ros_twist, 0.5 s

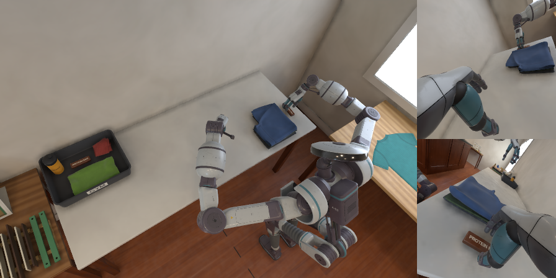R 703 -409 45, 0 7 -100, 10 99 7, 57, tips 22 19 153, 30 97 155, 5 97 154. L 686 295 263, 9 -9 -99, -65 75 -13, 94, tips 21 -1 154, 30 -115 155, 6 -115 155. Base. Camera 41 941 1546, 41 -36 -84, -55 -83 8

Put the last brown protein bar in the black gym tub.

right_twist: {linear: {x: 0.001, y: -0.002, z: -0.035}, angular: {x: 0.00, y: 0.00, z: 0.00}}
right_gripper: {position: 0.057}
right_thumb: {thumb_x: 0.000, thumb_y: 0.000, thumb_z: 0.000}
right_index: {index_x: 0.000, index_y: 0.000, index_z: 0.000}
right_middle: {middle_x: 0.000, middle_y: 0.000, middle_z: 0.000}
left_twist: {linear: {x: 0.000, y: 0.000, z: 0.000}, angular: {x: 0.00, y: 0.00, z: 0.00}}
left_gripper: {position: 0.094}
left_thumb: {thumb_x: 0.000, thumb_y: 0.000, thumb_z: 0.000}
left_index: {index_x: 0.000, index_y: 0.000, index_z: 0.000}
left_middle: {middle_x: 0.000, middle_y: 0.000, middle_z: 0.000}
cmd_vel: {linear: {x: 0.000, y: 0.000}, angular: {z: 0.000}}
